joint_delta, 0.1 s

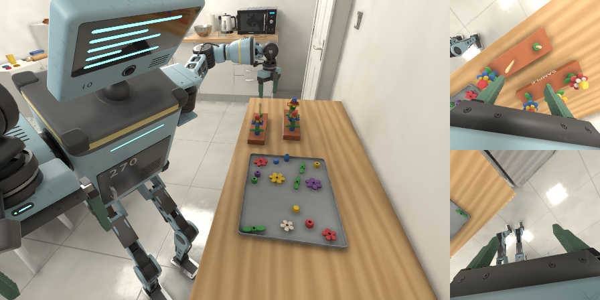R joints 11 139 39 108 137 -86 41, 420 -269 1145, 0 0 -100, 0 -100 0, 110. L joints 101 125 -72 92 -79 93 -48, 158 725 985, 0 0 -100, 29 96 0, 82. Torso joints 379. Base. Camera 712 -247 1429, -54 61 -58, 77 64 -5

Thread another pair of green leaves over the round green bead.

R499500500500500501500500 L497462493551496476630507 B500500500
